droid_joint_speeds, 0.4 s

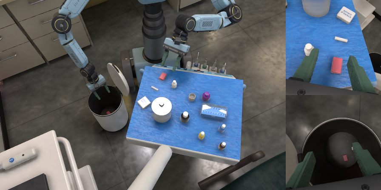R joints 43 57 -111 74 -134 4 28, 339 -396 467, 34 22 -91, 51 -86 -1, 66. L joints 46 25 -57 117 -146 75 31, 465 -1 843, 54 -46 -70, -64 -77 1, 51. Torso joints 182. Camera 1084 -141 1743, -48 0 -88, 14 99 -8

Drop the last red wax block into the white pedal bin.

[0.35, 0.37, 0.05, 0.81, -0.29, 0.27, 0.16, 0.40, 0.02, 0.62, 0.31, 0.32, 0.53, -0.08, -0.17, 0.54, 0.003]
